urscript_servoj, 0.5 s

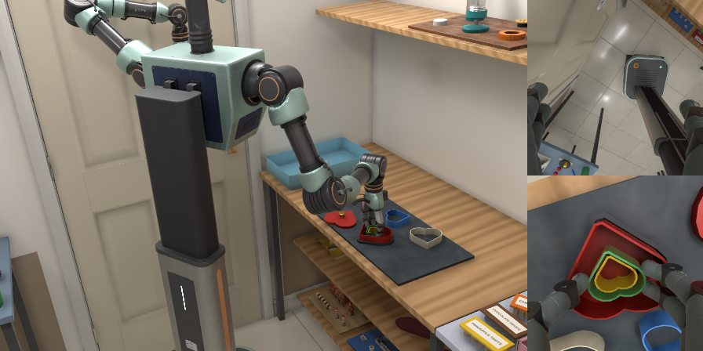R joints -7 24 95 -158 87 135, 384 -371 867, 2 -2 -100, 68 73 0, 51, tips 0 -35 146, 12 34 147, -12 34 147. L joints 14 125 138 -55 76 -51, 314 326 1324, 0 0 -100, 0 -100 0, 126, tips 0 75 145, 12 -74 147, -12 -74 147. Torso joints 886. Base. Camera -1104 -1030 1852, 73 54 -43, 56 -82 -8
servoj([-0.1197, 0.4122, 1.6625, -2.7540, 1.5184, 2.3620]) # right
rq_move(151) # right
set_thumb([0.000, -0.035, 0.146]) # right
set_index([0.012, 0.034, 0.147]) # right
set_middle([-0.012, 0.034, 0.147]) # right
servoj([0.2405, 2.1825, 2.4001, -0.9634, 1.3179, -0.8975]) # left
rq_move(0) # left
set_thumb([0.000, 0.075, 0.145]) # left
set_index([0.012, -0.074, 0.147]) # left
set_middle([-0.012, -0.074, 0.147]) # left
set_torso([0.886])
set_base([0.000, 0.000, 0.0000])

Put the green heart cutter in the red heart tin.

servoj([-0.1222, 0.4186, 1.6750, -2.7479, 1.5270, 2.3674]) # right
rq_move(136) # right
set_thumb([0.000, -0.038, 0.146]) # right
set_index([0.012, 0.038, 0.147]) # right
set_middle([-0.012, 0.038, 0.147]) # right
servoj([0.2410, 2.1816, 2.4004, -0.9639, 1.3188, -0.8969]) # left
